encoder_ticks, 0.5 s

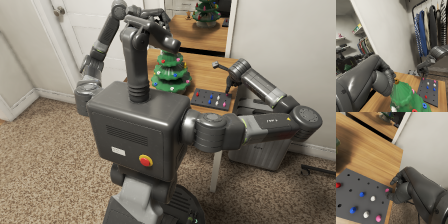R joints 79 56 -67 117 56 -73 63, 524 -197 860, 0 17 -99, 100 -1 0, 13, tips 15 27 125, 15 67 126, 6 44 74, -10 40 66, -21 39 59. L joints 82 40 -27 105 90 -74 20, 505 101 1134, 9 -58 -81, -68 56 -47, 0, tips 21 -44 80, 17 -48 125, 6 -44 74, -10 -40 66, -22 -39 60. Torso joints 188. Base. Camera -391 -315 1596, 64 32 -70, 39 -92 -7
2948,2689,1281,3377,2681,1215,2765,13,15,27,125,15,67,126,6,44,74,-10,40,66,-21,39,59,2976,2498,1735,3241,3072,1208,2275,0,21,-44,80,17,-48,125,6,-44,74,-10,-40,66,-22,-39,60,188,0,0,2048

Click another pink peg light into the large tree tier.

2946,2694,1262,3374,2672,1236,2770,11,15,30,125,15,63,126,6,44,74,-10,40,66,-22,40,59,2972,2500,1736,3244,3071,1210,2275,0,21,-44,80,16,-48,125,6,-43,74,-10,-40,67,-22,-39,60,188,0,0,2048
